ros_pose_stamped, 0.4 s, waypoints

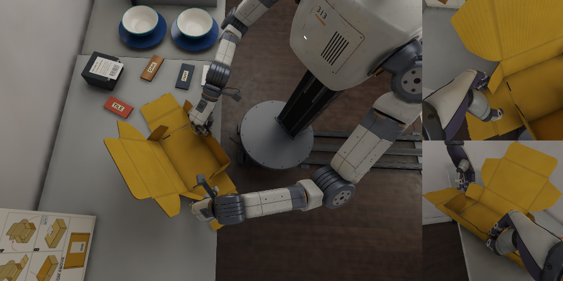R 484 -57 835, 10 34 -93, 97 18 17, 0, tips 16 34 124, 22 47 124, 5 45 123, -13 47 121, -28 49 109. L 605 137 845, -40 -35 -85, -90 0 43, 61, tips 15 -9 124, 20 -86 125, 4 -84 125, -12 -85 122, -27 -87 109. Base. Camera 662 229 1728, -19 -26 -95, -83 55 1
right_pose: {position: {x: 0.4839, y: -0.0571, z: 0.8351}, orientation: {x: -0.616, y: -0.767, z: -0.167, w: 0.069}}
right_gripper: {position: 0.0000}
right_thumb: {thumb_x: 0.0163, thumb_y: 0.0339, thumb_z: 0.1237}
right_index: {index_x: 0.0217, index_y: 0.0466, index_z: 0.1245}
right_middle: {middle_x: 0.0054, middle_y: 0.0455, middle_z: 0.1227}
right_ring: {ring_x: -0.0129, ring_y: 0.0474, ring_z: 0.1211}
right_little: {little_x: -0.0280, little_y: 0.0490, little_z: 0.1089}
left_pose: {position: {x: 0.6055, y: 0.1369, z: 0.8446}, orientation: {x: 0.706, y: -0.651, z: -0.030, w: 0.277}}
left_gripper: {position: 0.0609}
left_thumb: {thumb_x: 0.0149, thumb_y: -0.0093, thumb_z: 0.1243}
left_index: {index_x: 0.0204, index_y: -0.0863, index_z: 0.1250}
left_middle: {middle_x: 0.0035, middle_y: -0.0841, middle_z: 0.1250}
left_ring: {ring_x: -0.0123, ring_y: -0.0847, ring_z: 0.1219}
left_little: {little_x: -0.0272, little_y: -0.0866, little_z: 0.1093}
base: {forward: 0.0000, left: 0.0000, turn_left: 0.000}

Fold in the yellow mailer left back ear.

right_pose: {position: {x: 0.4845, y: -0.0576, z: 0.8258}, orientation: {x: -0.617, y: -0.767, z: -0.160, w: 0.070}}
right_thumb: {thumb_x: 0.0196, thumb_y: 0.0667, thumb_z: 0.1087}
right_index: {index_x: 0.0180, index_y: 0.0286, index_z: 0.1154}
right_middle: {middle_x: 0.0051, middle_y: 0.0408, middle_z: 0.1203}
right_ring: {ring_x: -0.0129, ring_y: 0.0473, ring_z: 0.1211}
right_little: {little_x: -0.0279, little_y: 0.0490, little_z: 0.1089}
left_pose: {position: {x: 0.5975, y: 0.0552, z: 0.8260}, orientation: {x: 0.703, y: -0.697, z: -0.016, w: 0.136}}
left_gripper: {position: 0.0600}
left_thumb: {thumb_x: 0.0148, thumb_y: -0.0096, thumb_z: 0.1243}
left_index: {index_x: 0.0214, index_y: -0.0832, index_z: 0.1250}
left_middle: {middle_x: 0.0035, middle_y: -0.0843, middle_z: 0.1250}
left_ring: {ring_x: -0.0128, ring_y: -0.0845, ring_z: 0.1217}
left_little: {little_x: -0.0271, little_y: -0.0873, little_z: 0.1090}
base: {forward: 0.0002, left: -0.0002, turn_left: 0.000}
